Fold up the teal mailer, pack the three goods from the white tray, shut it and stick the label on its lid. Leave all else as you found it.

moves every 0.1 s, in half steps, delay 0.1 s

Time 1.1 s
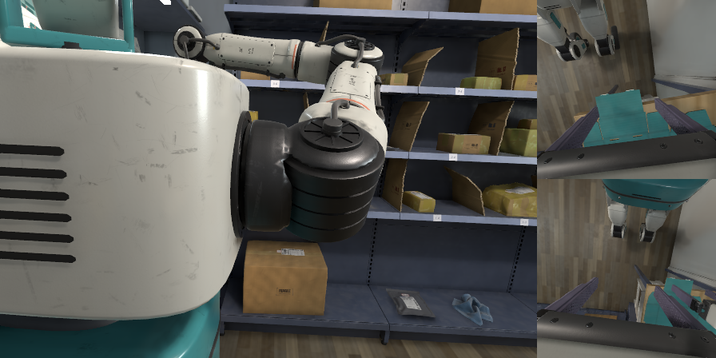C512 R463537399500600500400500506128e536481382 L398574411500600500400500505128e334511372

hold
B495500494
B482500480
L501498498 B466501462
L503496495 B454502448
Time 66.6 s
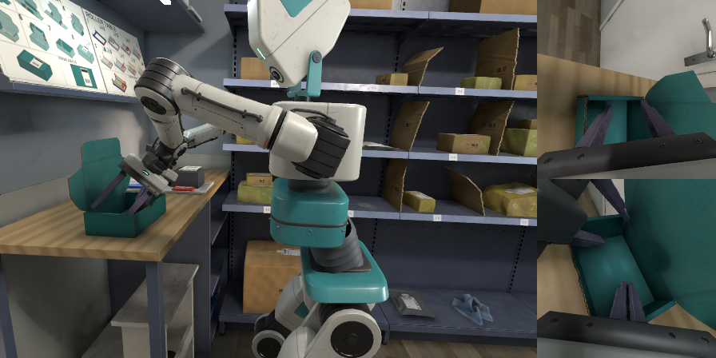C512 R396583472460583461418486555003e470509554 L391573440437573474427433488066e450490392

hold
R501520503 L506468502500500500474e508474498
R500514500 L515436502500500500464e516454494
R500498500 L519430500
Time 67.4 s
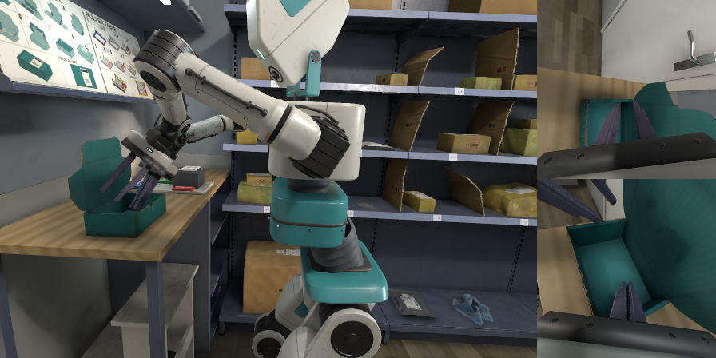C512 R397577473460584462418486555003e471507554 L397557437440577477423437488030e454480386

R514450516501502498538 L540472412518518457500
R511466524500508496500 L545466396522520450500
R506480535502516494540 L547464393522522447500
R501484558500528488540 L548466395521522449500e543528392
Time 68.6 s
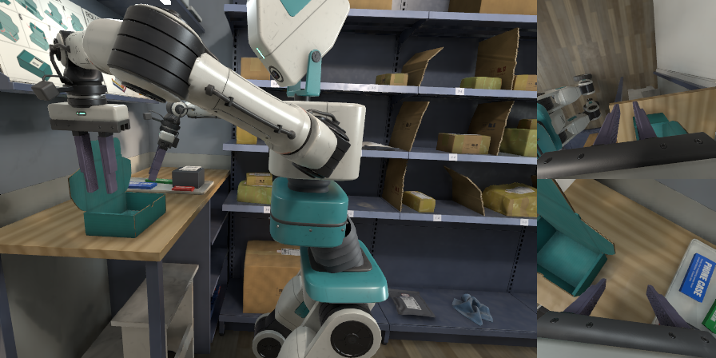C512 R395561516469594489469501595093e480497562 L415543397501599513400500505030e468486337

R488492594505544482500
R490496572504534486500
R493498548503522492500
R498498522502510497500
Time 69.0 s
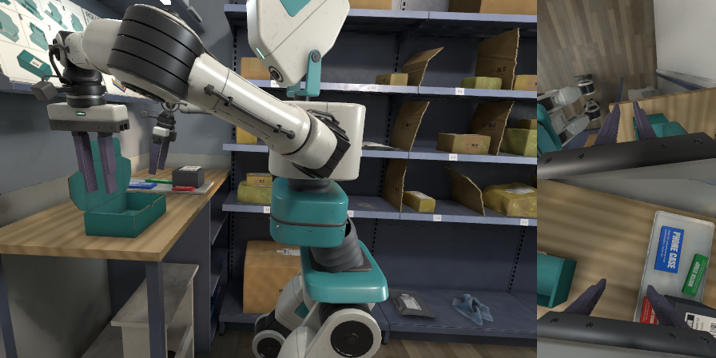C512 R392560534479598499498501600093e478494559 L415544397501599512400500504030e468486337

R498500506
hold
hold
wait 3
L502498501
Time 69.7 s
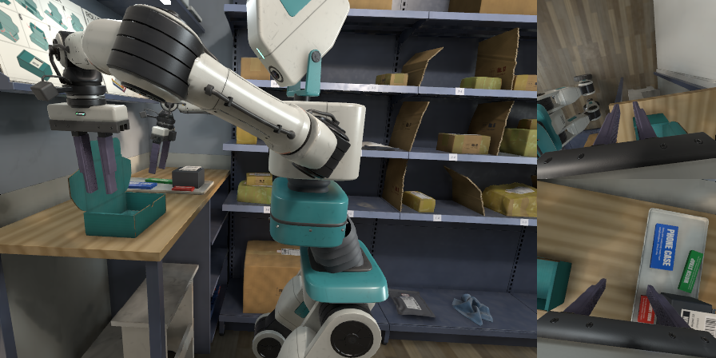C512 R392560536479598500500500600093e477494558 L415544397501599512400500504030e468486337

hold
hold
hold
B504500500
R500500500500502500500 B516500500
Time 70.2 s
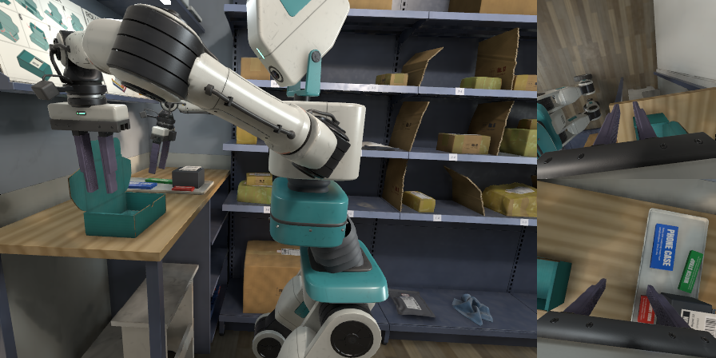C512 R392560536479598500500500600093e477494558 L415543397501599512400500504030e468486337

B530500500
B536500500
B531500500
B516500500
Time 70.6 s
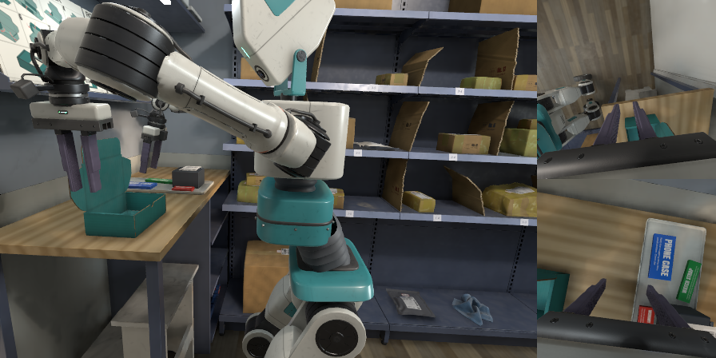C512 R381560536479598500501500600093e467494558 L404543398501599512400500504030e457486338

hold
hold
hold
hold
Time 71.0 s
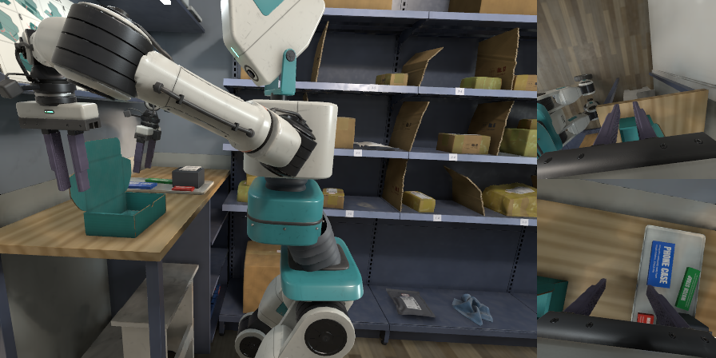C512 R377559536479598500501500600093e462494558 L400543398501599512400500504030e453486338

hold
hold
R493508515501500503500
R483520534500500504500
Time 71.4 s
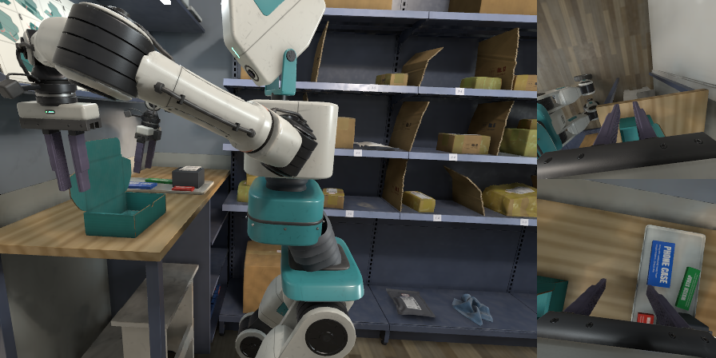C512 R377560536479598500501500600093e463494559 L400543398501599512400500504030e453486338

R470534562499500509500
R460546581500500512500
R457552589501500513500
R457548586501500513500
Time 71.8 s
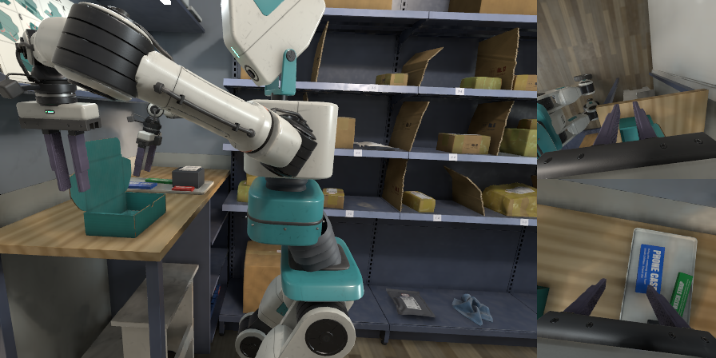C512 R371567549474597500501500600093e463500560 L400543398501599512400500504030e453486338

R467536567500500512500
R478522543502500508500
R489510521501500506500
hold
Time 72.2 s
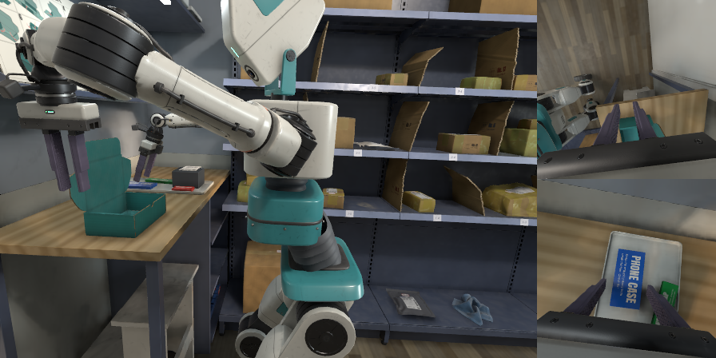C512 R364575564467594500501500600093e461506560 L400543398501599512400500504030e453486338

hold
hold
hold
R498520496
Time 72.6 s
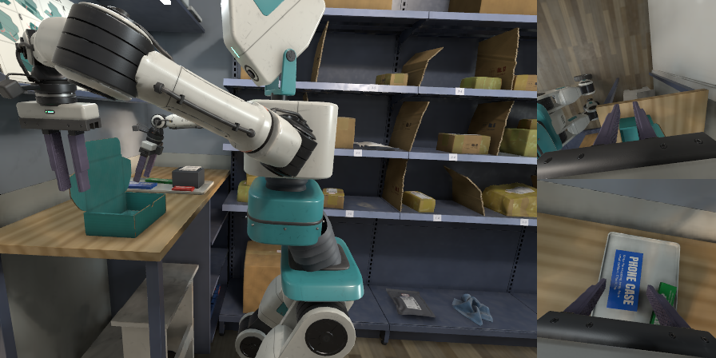C512 R363575564466594500501500600093e461507560 L400543398501599512400500504030e453486338

R497540493
R499540494
R501526498
R503514499
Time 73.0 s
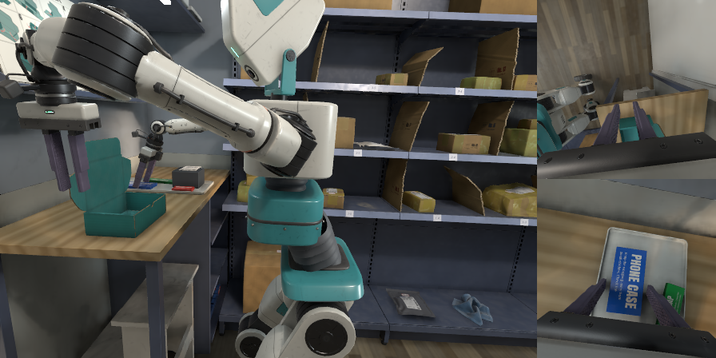C512 R363582563466594500501500600093e460509560 L400543398501599512400500504030e453486338

R500504500
hold
R500500500500498500479
hold
hold
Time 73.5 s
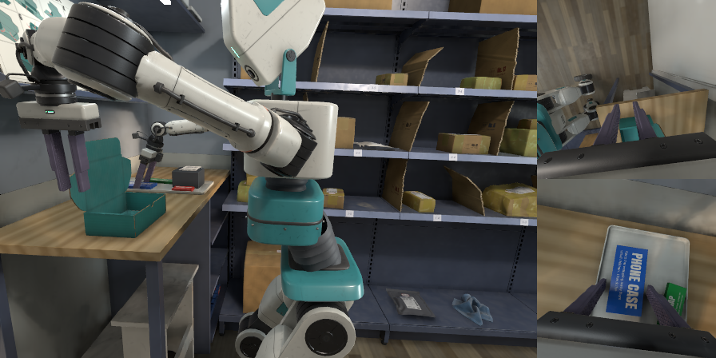C512 R363583563466594500500500600093e461510560 L400543398501599512400500504030e453486338

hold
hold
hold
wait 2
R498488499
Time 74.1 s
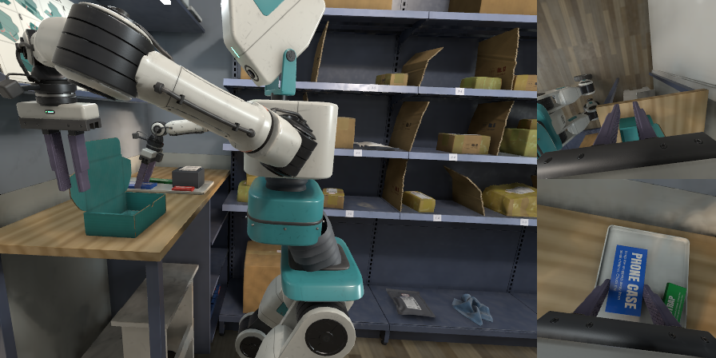C512 R363583563466594500500500600074e461510560 L400543398501599512400500504030e453486338

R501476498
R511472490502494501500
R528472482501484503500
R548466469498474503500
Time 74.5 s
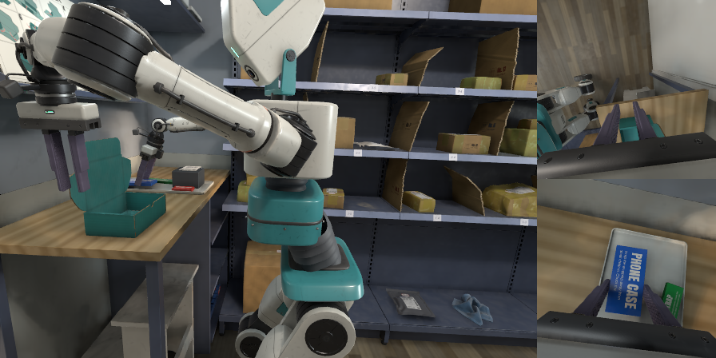C512 R365579562465594499496499600075e462508561 L400543398501599512400500504030e453486338

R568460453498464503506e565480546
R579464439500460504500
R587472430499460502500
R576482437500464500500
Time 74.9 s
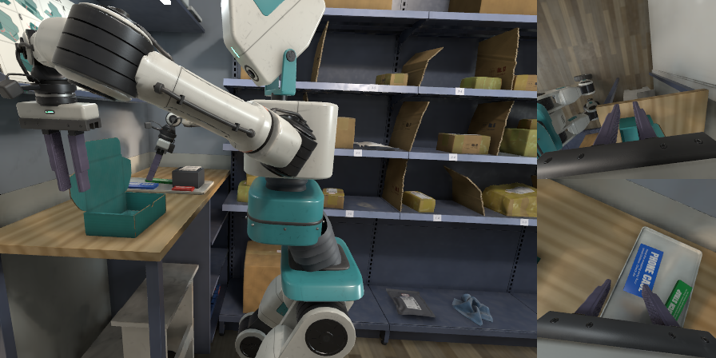C512 R380571551463592490470499596071e477504571 L400543398501599512400500504030e453486338

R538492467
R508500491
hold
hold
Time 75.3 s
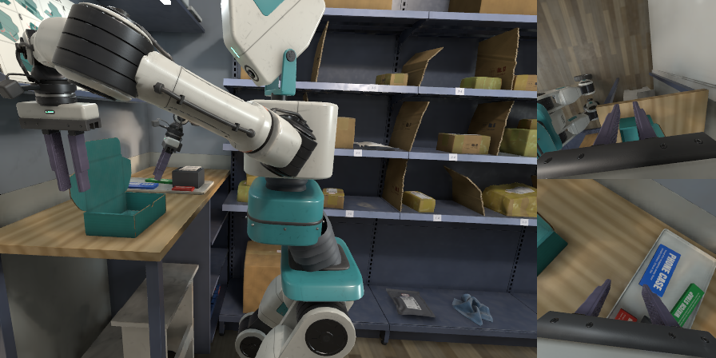C512 R387569545464592486459498591071e484505575 L400543398501599512400500504030e453486338

R499500502500500500516
R487504509500506500500
R471508519501514498500
R449514536499524497500
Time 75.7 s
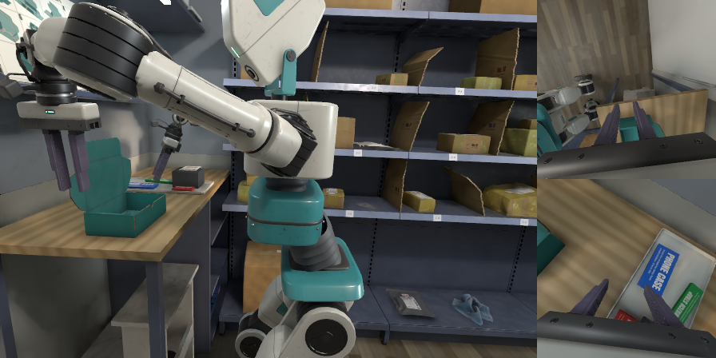C512 R385569546464592487462499593087e483505575 L400543398501599512400500504030e453486338

R431520549499532497500
R422522555500536496500
R423520553500534496500
R441514541499526497500
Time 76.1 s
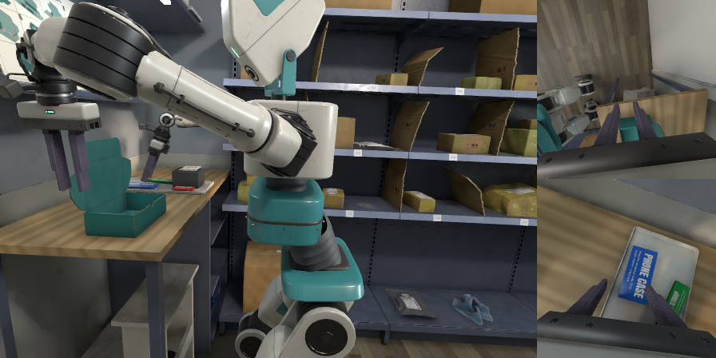C512 R370574556465594495485500599087e470505568 L400543398501599512400500504030e453486338

R462510526500518500500
R481504514502510501500
hold
hold
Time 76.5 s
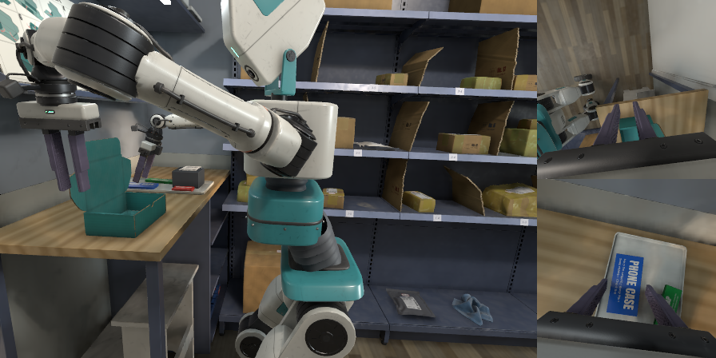C512 R363575561466594498496501600087e461507560 L400543398501599512400500504030e453486338

hold
hold
R499522502
R499542502
R500540500
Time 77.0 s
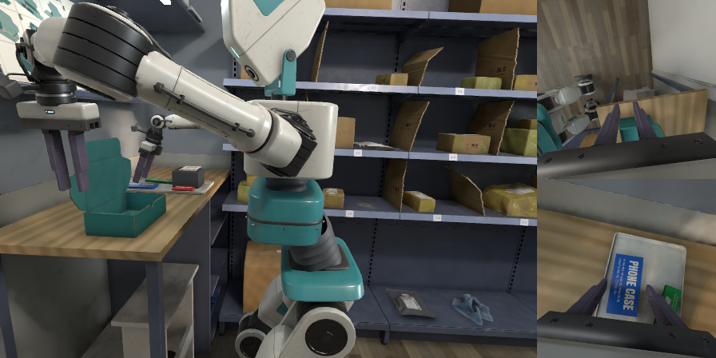C512 R363577561466594499496500600087e461508560 L400543398501599512400500504030e453486338

R500524500
R501512498
R500504500
hold
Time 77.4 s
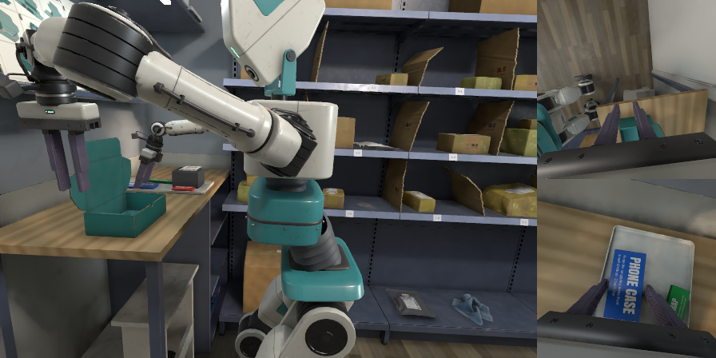C512 R363583561466594499496500600087e461510560 L400543398501599512400500504030e453486338

R500502500500500500484
hold
hold
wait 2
R500502500500500500495
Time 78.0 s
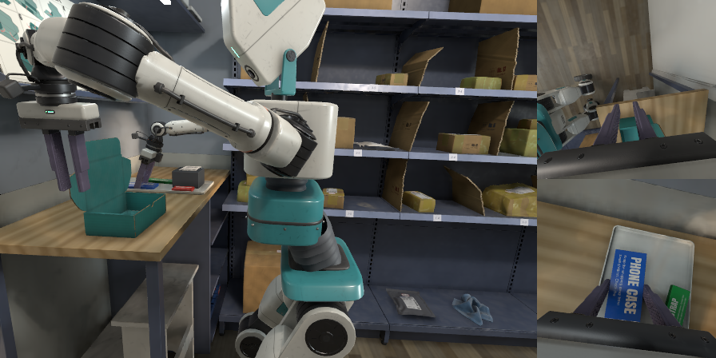C512 R363583561465594499496500600074e461510560 L400543398501599512400500504030e453486338

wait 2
R499490497
R502476494
R511470483500496500500
R525472471500488500500
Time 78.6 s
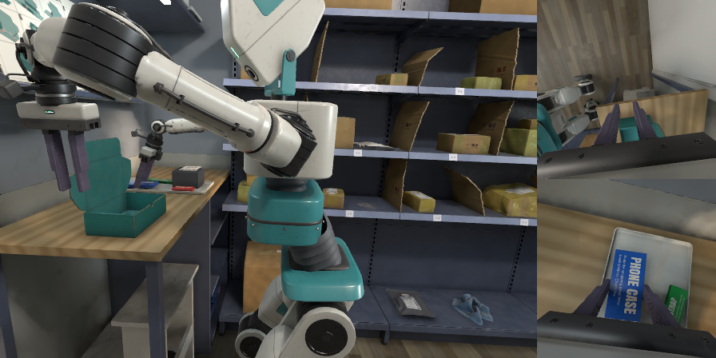C512 R363580560466594499496500600074e461509561 L400543398501599512400500504030e453486338

R545464452498480499500e543472530
R564452434497472501500
R578450422497466501500
R586456417498462499500
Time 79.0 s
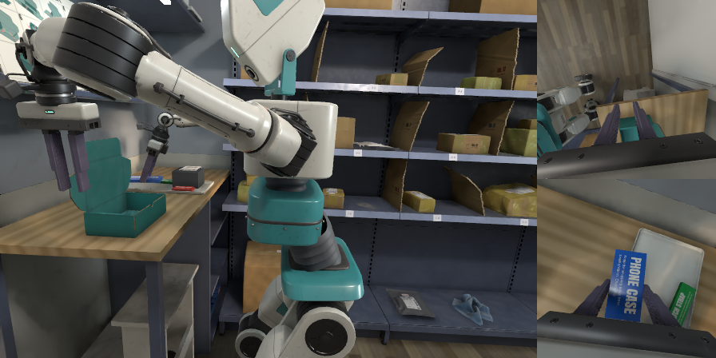C512 R375571548465594493479500598074e470504567 L400543398501599512400500504030e453486338

R588464414498458499500
R587470411499456502500
R588480407499452502500
R582486401500448500500
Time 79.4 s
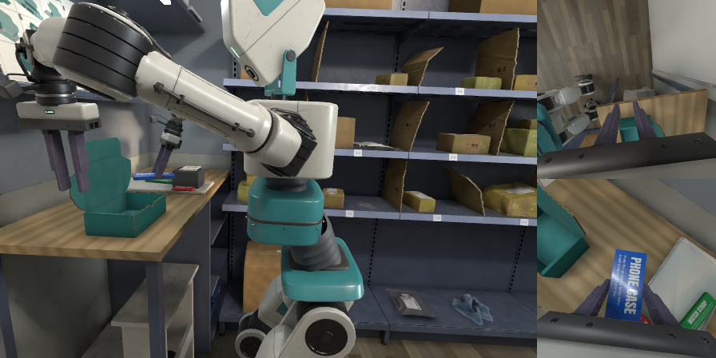C512 R394564529468593482449499586074e482503574 L400543398501599512400500504030e453486338

R566490393502446501500e495492497
R547492385502444501500e472482484
R524492377502444501500e444480469
R501494375502444504500e425482454
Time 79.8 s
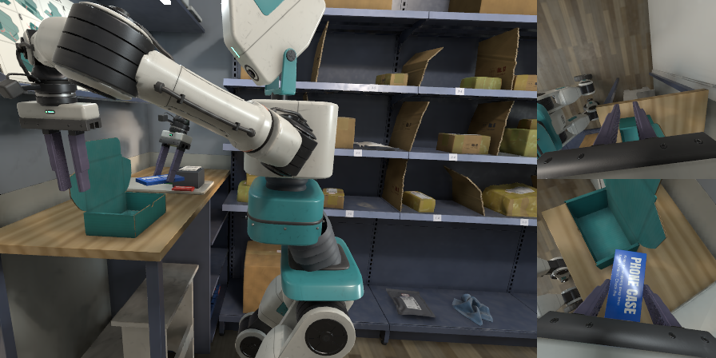C512 R407562506477593472419497558074e482501574 L400543398501599512400500504030e453486338

R480496376502448504500e410478436
R467502377502452504500
R462510385501456506500
R461518397501462506500
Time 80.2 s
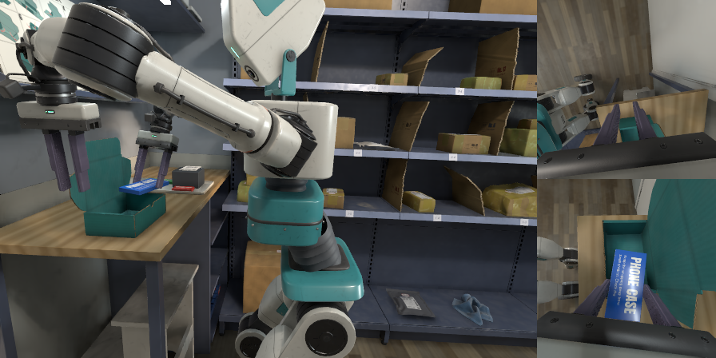C512 R403562478487594467403494522074e463497560 L400543398501599512400500504030e453486338

R468518423501472503500
R479516451501482503500
R490508479
hold
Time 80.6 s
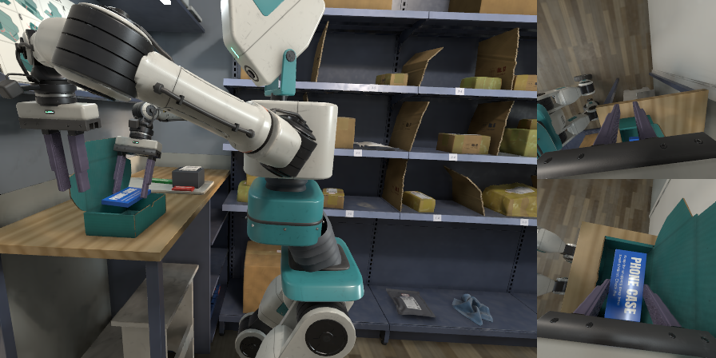C512 R397566463491594466400492503074e450499545 L400543398501599512400500504030e453486338

hold
hold
hold
R500528500
R502556501
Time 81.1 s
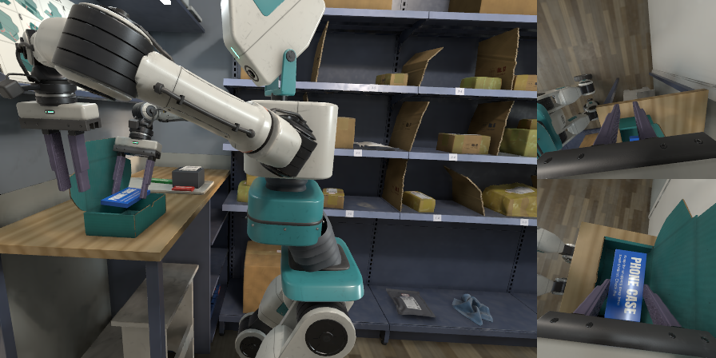C512 R397566463491594466400491504074e450500545 L400543398501599512400500504030e453486338

R503562499500502500500
R500552500e497518501
R500542500e497512498
R500534500500500500512
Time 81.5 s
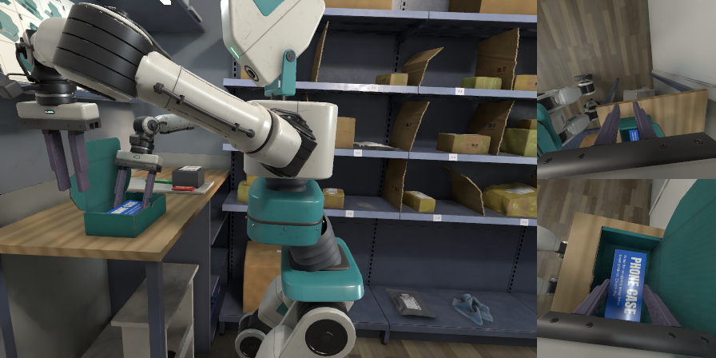C512 R397578463490594466400491505074e449505545 L400543398501599512400500504030e453486338

R500518500
R500504500
hold
hold
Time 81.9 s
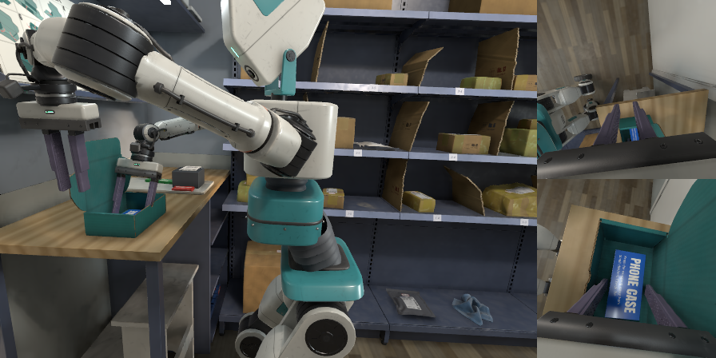C512 R397582463490594466400491505086e448506545 L400543398501599512400500504030e453486338

hold
R500482500
R500458500
R500436500
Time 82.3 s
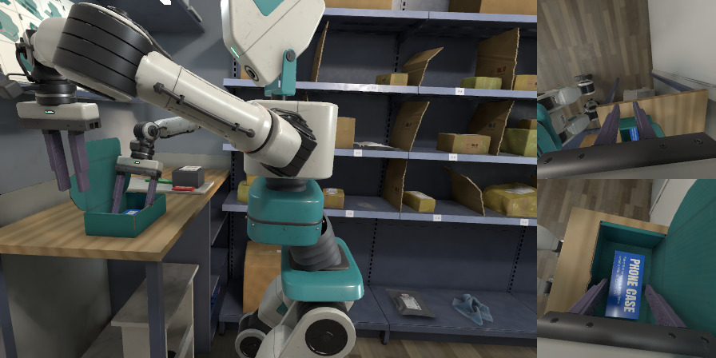C512 R397579463490594466400491505086e449506545 L400543398501599512400500504030e453486338

R502426504
R506446516501506498500
R512472534501516498500
R517480566502530497500
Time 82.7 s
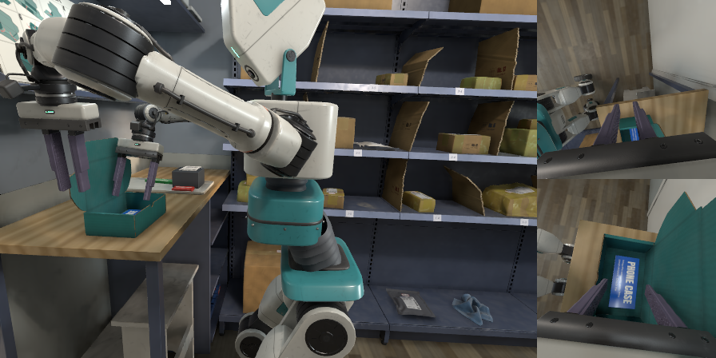C512 R398567465490594467401492508086e451500546 L400543398501599512400500504030e453486338

R520476591503540495492e553478558
R515480607503544495500e561482560
R505488615503548495486e560492555
R493498619504548493500
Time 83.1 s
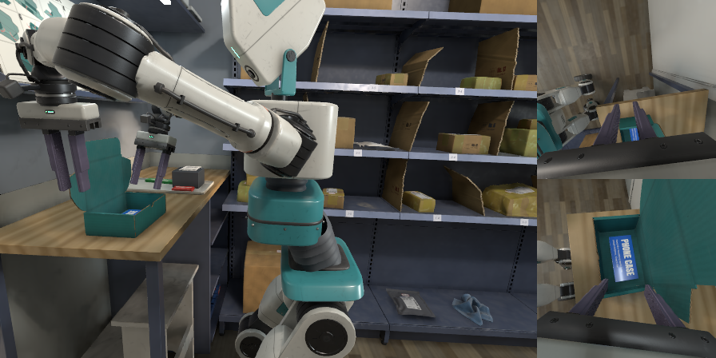C512 R401562486483595473408494538073e462496558 L400543398501599512400500504030e453486338

R486504619504548493494
R481510619506548494500
R478514616506546494493
R474516616505544496500e524502515
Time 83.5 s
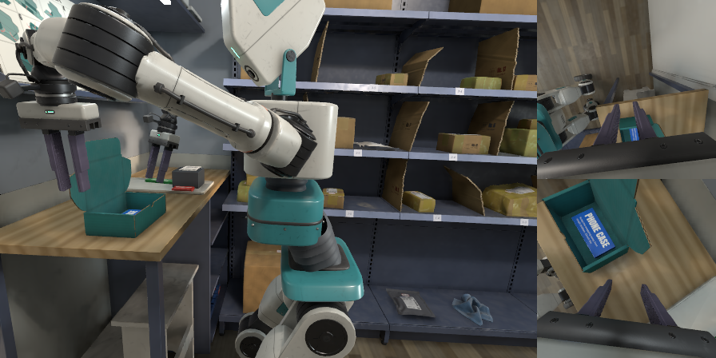C512 R398563512479596483428496569059e472498567 L400543398501599512400500504030e453486338

R475518617507544497496e519502512
R475518617507546497500
R478520616505546496500
R478520616507546497500
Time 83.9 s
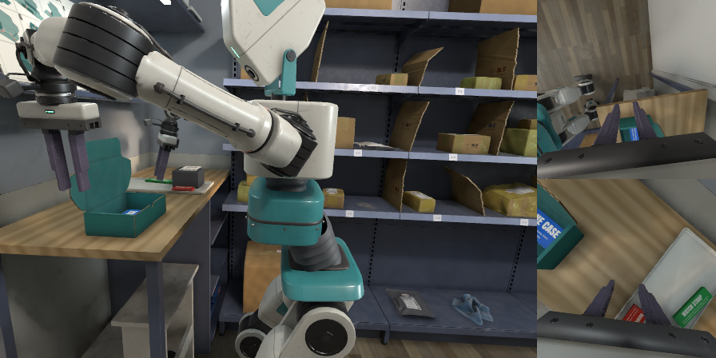C512 R392567538478597494456495589055e477499571 L400543398501599512400500504030e453486338

R478520616507546497500
R481520616507546497500
R482518617507546497500e487502491
R484516611507544497500e478500486
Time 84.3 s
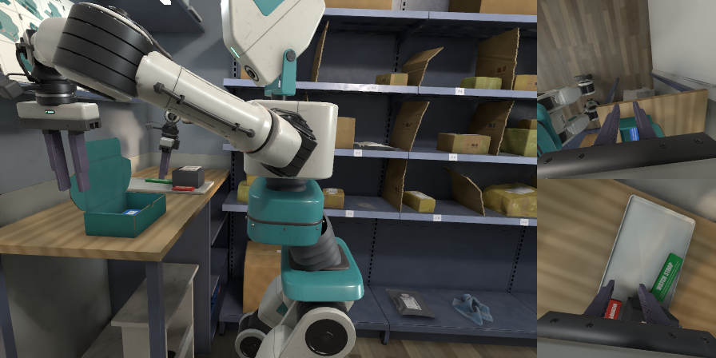C512 R388572564481598505489493599055e476502571 L400543398501599512400500504030e453486338

R485514602506542499500e475504484
R488512578506532499500
R494508551503520499500
R495502523
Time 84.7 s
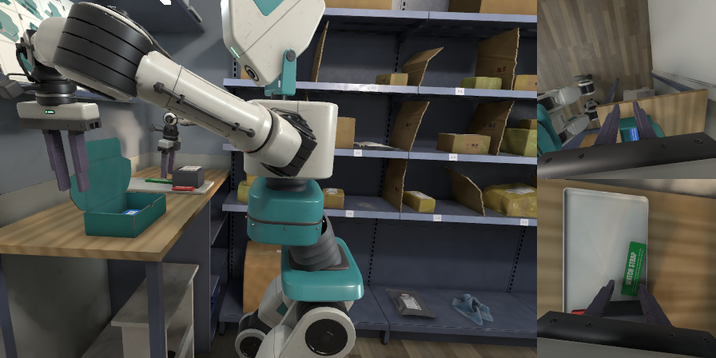C512 R385575584485598513517490598055e470503567 L400543398501599512400500504030e453486338

R497500505502502501500
hold
hold
hold
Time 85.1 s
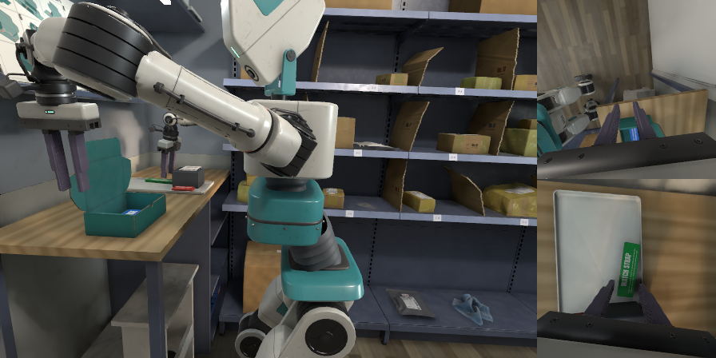C512 R385575586485598514519489597055e469503566 L400543398501599512400500504030e453486338

R503524499494500501497
R507544497489500502497
R506542499
R503526499
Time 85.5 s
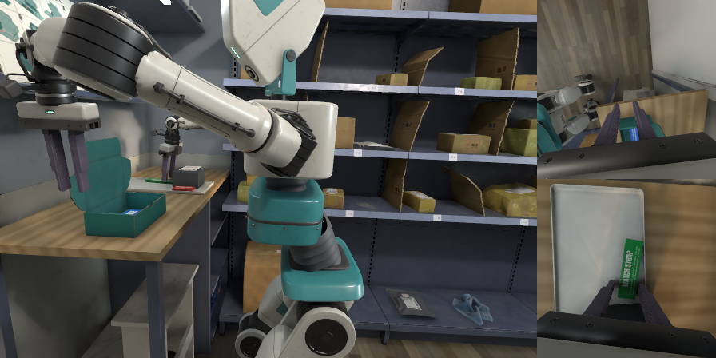C512 R386581586484598509520494598055e470506567 L400543398501599512400500504030e453486338

R501512498
R500504500
hold
R500502500498500499486
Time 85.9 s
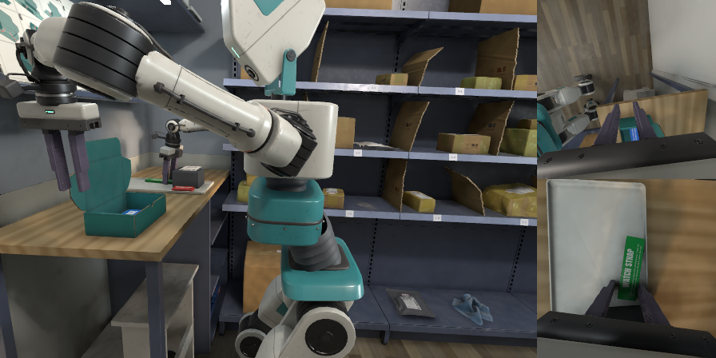C512 R386583586484598509520494598052e470507568 L400543398501599512400500504030e453486338

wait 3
R500502500500500500495
hold
hold
R501488503
R501478503500498500500
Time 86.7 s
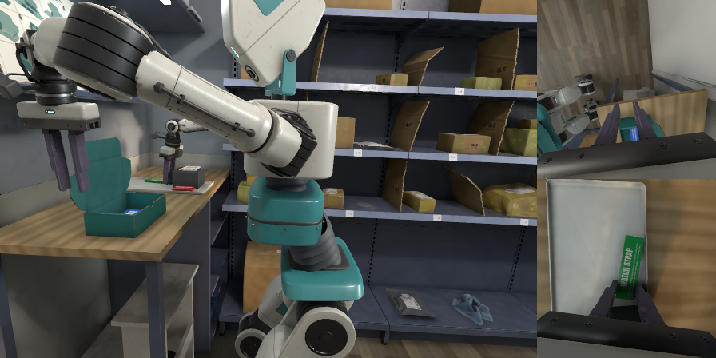C512 R386583586484598508520495598041e470507567 L400543398501599512400500504030e453486338

R496476488502492501500
R491480466502486501500
R489480436500474500500
R490474408500462500500
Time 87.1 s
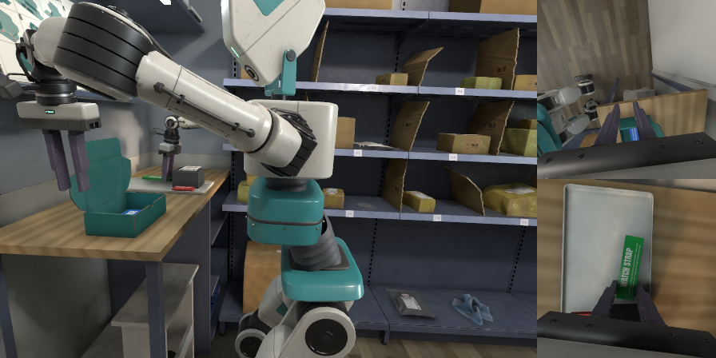C512 R385578581483598508511494599041e470505568 L400543398501599512400500504030e453486338

R504472393499454502500
R522474391497448501500e521482511
R541476395497444501500
R556478398499444502500
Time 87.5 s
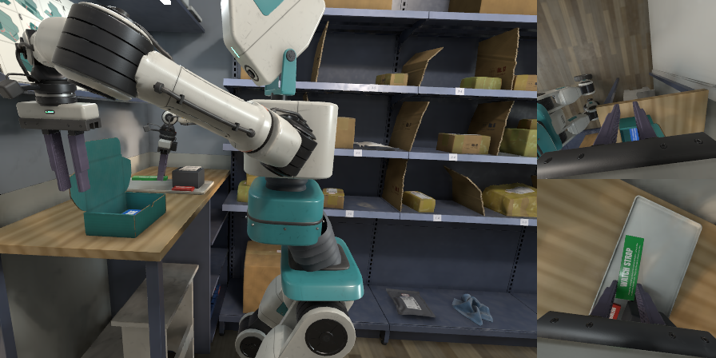C512 R387573558481598501475494597041e473502569 L400543398501599512400500504030e453486338

R565480402500444500500
R567478403498444499500
R560476398498444499500
R552474396498446499500
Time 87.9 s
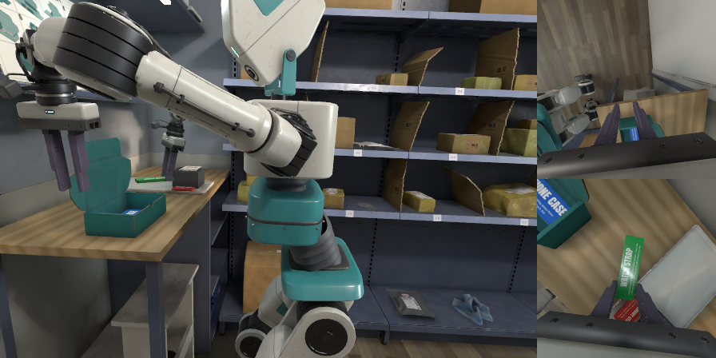C512 R401568536481598493437493577041e481501573 L400543398501599512400500504030e453486338

R536474392500448500500e481478485
R520476387500450500500
R503482383500454500500
R491488383500456500500
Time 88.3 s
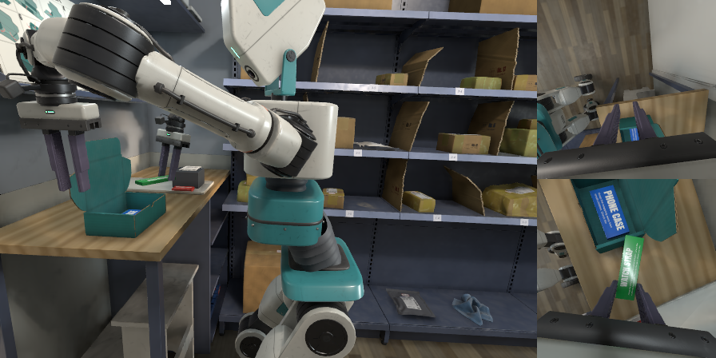C512 R408562512484598487412492547041e477497570 L400543398501599512400500504030e453486338

R479496384500460500500
R470506386499464502500e426486429
R464514392499468502500e430492424
R464518404501472503500e437502427
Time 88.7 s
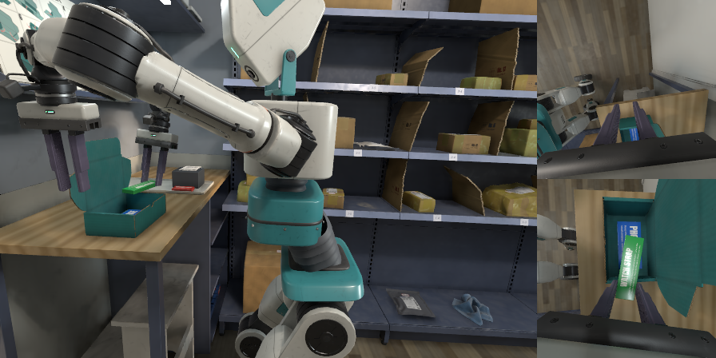C512 R403562486489598484402492519041e461494556 L400543398501599512400500504030e453486338

R472516428499478502500e456506443
R481512455499486502500
R490506479
hold
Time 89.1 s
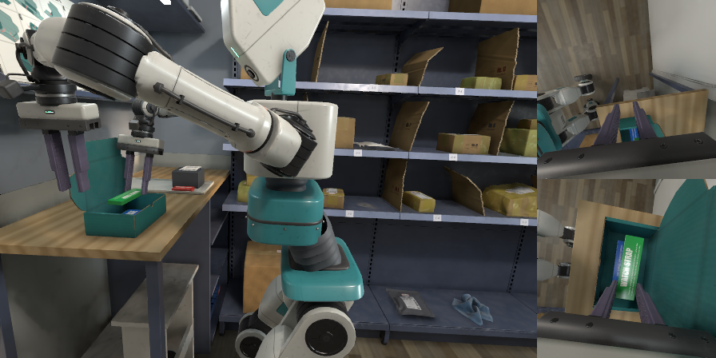C512 R398566472491598483400491504041e450494543 L400543398501599512400500504030e453486338

R500500500500500500500
hold
hold
R499528502
R499554502
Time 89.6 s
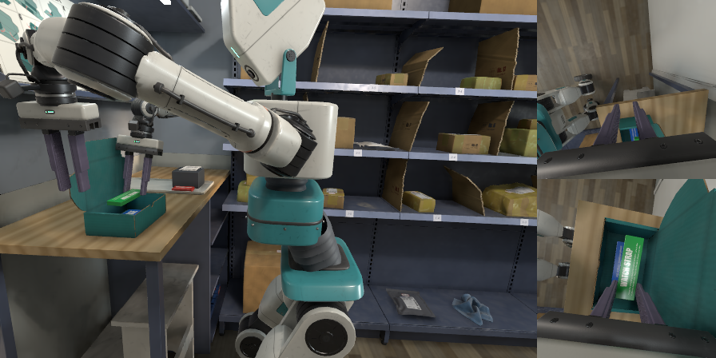C512 R397566471490598483400491504041e450494542 L400543398501599512400500504030e453486338

R500552500
R502536501
R500530500
R500528500500500500512
